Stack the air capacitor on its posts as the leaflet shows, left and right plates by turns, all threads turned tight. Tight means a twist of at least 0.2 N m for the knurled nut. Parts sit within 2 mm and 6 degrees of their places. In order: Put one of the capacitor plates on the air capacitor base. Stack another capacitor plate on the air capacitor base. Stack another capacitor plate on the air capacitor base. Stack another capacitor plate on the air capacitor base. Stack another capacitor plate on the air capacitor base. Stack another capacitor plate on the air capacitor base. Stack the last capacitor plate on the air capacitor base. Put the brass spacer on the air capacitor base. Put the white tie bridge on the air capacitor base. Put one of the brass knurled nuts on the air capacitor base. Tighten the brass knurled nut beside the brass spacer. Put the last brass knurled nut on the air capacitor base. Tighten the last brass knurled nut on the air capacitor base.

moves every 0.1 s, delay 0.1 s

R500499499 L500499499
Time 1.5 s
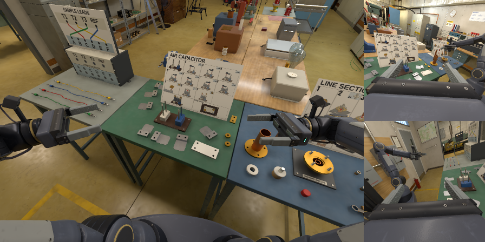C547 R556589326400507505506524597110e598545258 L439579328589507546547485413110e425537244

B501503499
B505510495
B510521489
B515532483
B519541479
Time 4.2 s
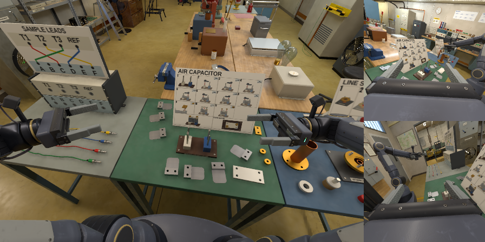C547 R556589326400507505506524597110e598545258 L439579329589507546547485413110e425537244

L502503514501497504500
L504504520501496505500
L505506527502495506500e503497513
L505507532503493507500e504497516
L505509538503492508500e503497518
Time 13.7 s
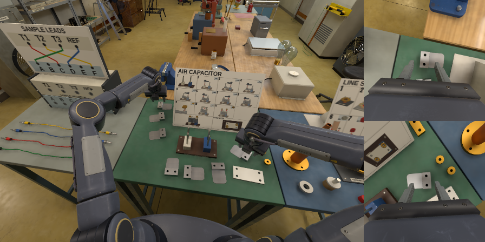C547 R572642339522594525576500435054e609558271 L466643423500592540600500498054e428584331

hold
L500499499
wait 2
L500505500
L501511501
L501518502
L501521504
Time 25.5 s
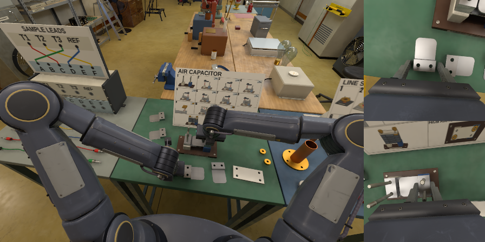C547 R530643351505594532599500485029e596568300 L489656320502596530600500494071e427552307

hold
hold
hold
hold
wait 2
R500493498 L501490499500502500500
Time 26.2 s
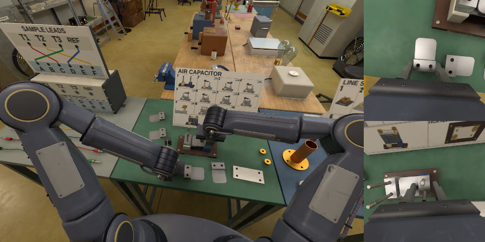C547 R530643351505595532599500485044e596568300 L489656320502596529600500494056e427552307

R501487495501499500500 L503480499500506500500
R504485485502498500500 L507465500500516500500e483488471
R508489474503496500500 L511455500500526500500e477490465
R512499460504494499500 L515449504500534500500e475495469
R515509452504493499536 L517452507500539500500e477506487
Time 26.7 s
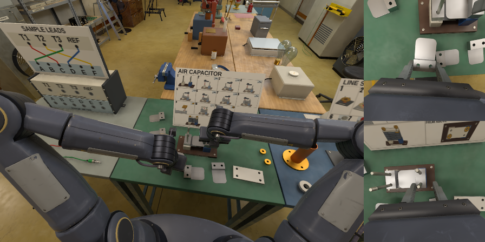C547 R532638344504593536599500489044e598564294 L493640321510596528594500467056e420547295

R516513451504493500500e518488464 L518458516500542500500e478519512
R514512456504494500500e515489466 L517466524500544500500
R509509468503496500500 L516476534500543500500
R505506481501497500500 L515484541500542500500
R503502490 L515490547500543500500
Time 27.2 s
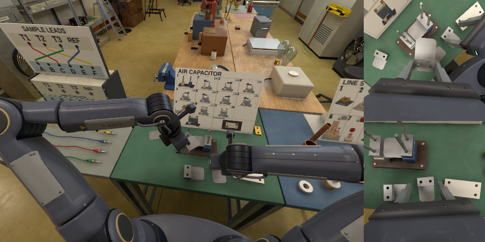C547 R539644323500591542600500500080e606557276 L502621336527596511539500408056e411563308

L514494548501541500500
L511499542501535500500
R500500499 L508503531501526500500
L504505516501514500500
L502505506501506500500
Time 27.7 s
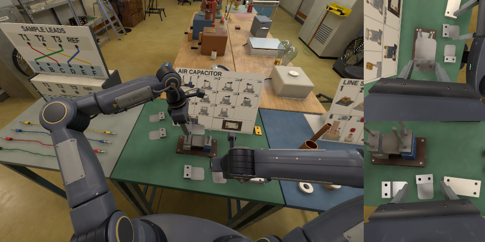C547 R539644322500591542600500500080e606556274 L507622354529596496487499401056e420578325

hold
hold
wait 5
L500500499
L500501499
L499504499
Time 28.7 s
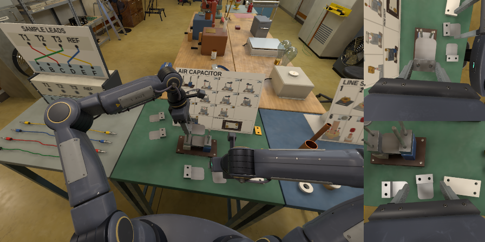C547 R539644322500591542600500501080e606557274 L508622354529596496486500401056e420578326

L499505499
L499505499
L500504499
L500503499
hold
